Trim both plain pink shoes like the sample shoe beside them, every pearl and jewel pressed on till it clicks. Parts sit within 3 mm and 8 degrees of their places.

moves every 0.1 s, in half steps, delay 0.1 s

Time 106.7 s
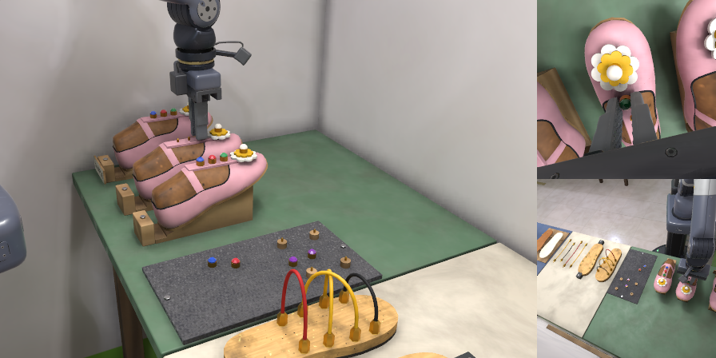C527 R467598489500600500547500412013e424479448

R499500498500500500507
hold
hold
R502492499
R502480499
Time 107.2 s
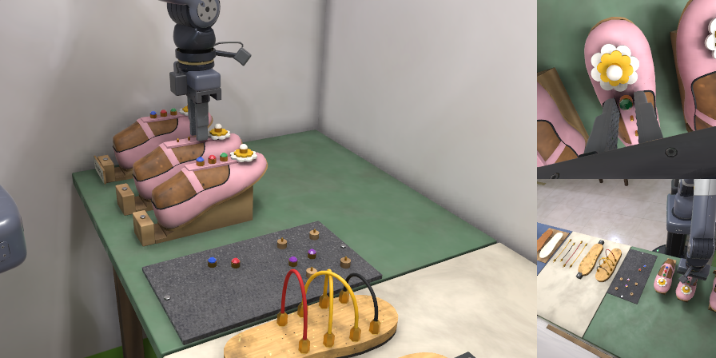C527 R467598489500600500547500412020e423479448

R502478499
R499486498
R499492498
hold
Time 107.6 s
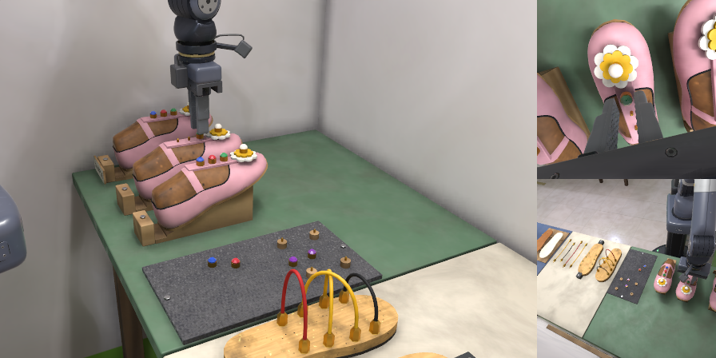C527 R468595489500600500547500412020e422477447

hold
R499500498500500500480
hold
hold
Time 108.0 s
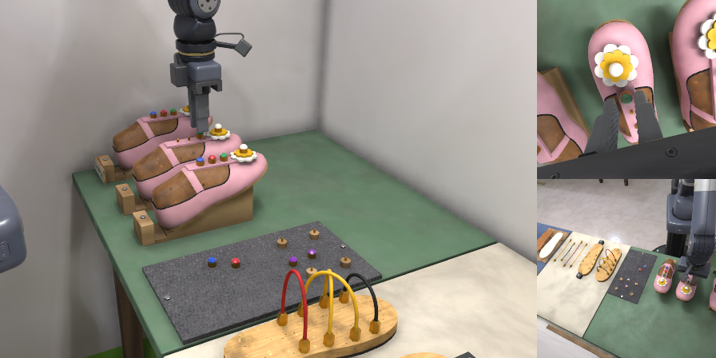C527 R468594489500600500547500412013e422477447

hold
hold
R501506497
R501512497
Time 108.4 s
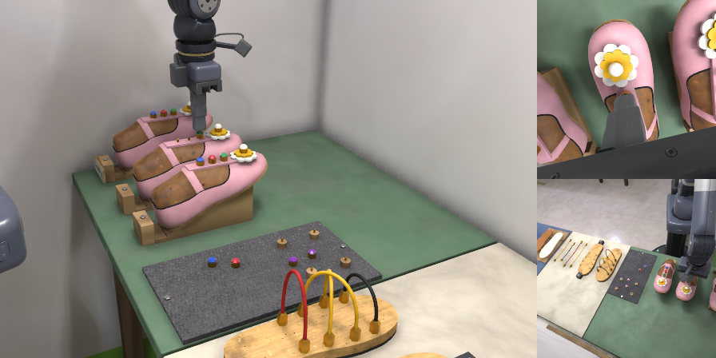C527 R468594489500600500547500412000e422477447

R500518500
R500524500
R500530500
R500530500
